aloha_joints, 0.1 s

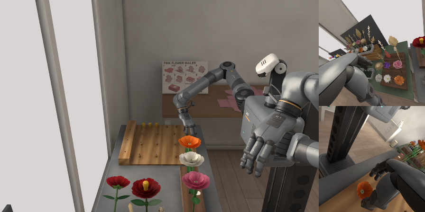R joints 67 107 -78 126 137 -67 -91, 371 -294 82, 1 0 -100, -35 94 0, 62, tips 17 8 124, 27 86 125, 6 86 124, -13 40 66. L joints 106 136 -58 103 -84 107 -155, 300 478 472, 1 0 -100, -82 -58 -1, 96, tips 17 13 122, 29 -106 123, 6 -107 125, -18 -107 121. Torso joints 583. Base. Camera 594 1067 910, -3 -91 -42, -100 4 -1
[1.855, 2.365, -1.006, 1.803, -1.473, 1.865, -2.702, 1.00, 0.017, 0.013, 0.122, 0.029, -0.106, 0.123, 0.006, -0.107, 0.125, -0.018, -0.107, 0.121, 1.168, 1.863, -1.354, 2.208, 2.396, -1.167, -1.591, 0.64, 0.017, 0.008, 0.124, 0.027, 0.086, 0.125, 0.006, 0.086, 0.124, -0.013, 0.040, 0.066, 0.583, 0.000, 0.000, 0.000]

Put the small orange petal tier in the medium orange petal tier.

[1.855, 2.365, -1.006, 1.803, -1.473, 1.865, -2.702, 1.00, 0.017, 0.013, 0.122, 0.029, -0.106, 0.123, 0.006, -0.107, 0.125, -0.018, -0.107, 0.121, 1.140, 1.839, -1.369, 2.198, 2.371, -1.134, -1.605, 0.64, 0.017, 0.007, 0.124, 0.027, 0.085, 0.125, 0.006, 0.084, 0.124, -0.013, 0.040, 0.067, 0.583, 0.000, 0.000, 0.000]
